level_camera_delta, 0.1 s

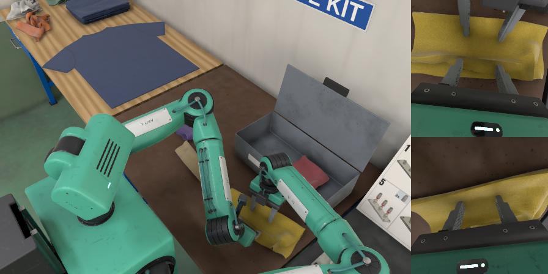R 166 989 617, -11 98 -14, 77 0 -64, 59. L 116 987 561, 42 77 48, 74 1 -67, 61. Base. Camera 1012, -1 71 70, 100 2 0

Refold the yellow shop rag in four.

R500500500 L499501501 B500500500
